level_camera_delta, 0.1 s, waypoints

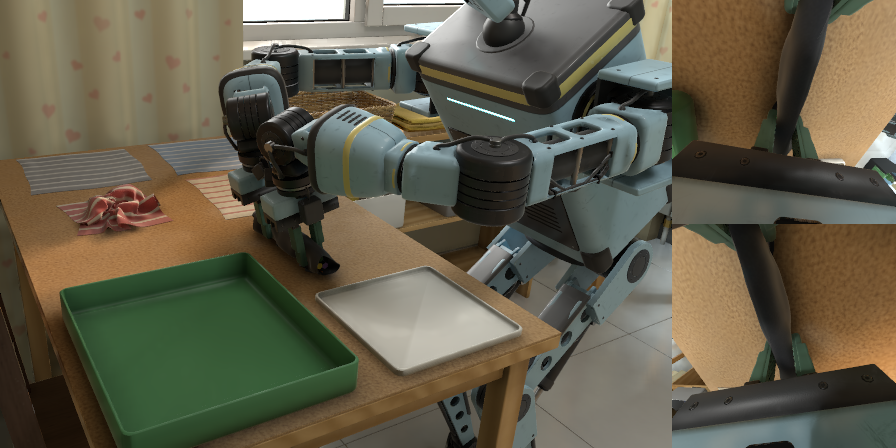R -84 481 1082, 19 98 10, -83 21 -51, 22. L -19 481 982, 19 98 10, 83 -21 51, 21. Base. Camera 506, 2 40 92, 100 -5 0

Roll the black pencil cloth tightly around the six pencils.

R495503498496501507501 L495503497496501507499 B500500500
